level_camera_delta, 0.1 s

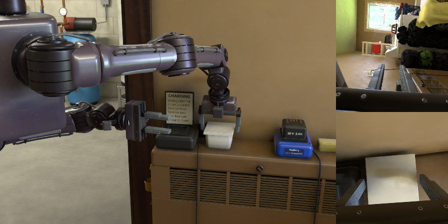R 174 491 1324, 9 93 35, 97 0 -24, 110. L -11 395 1091, 92 0 -38, 0 100 0, 30. Camera 556, 0 31 95, 100 1 0

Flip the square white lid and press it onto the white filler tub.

R497469486 L500499500500500500500
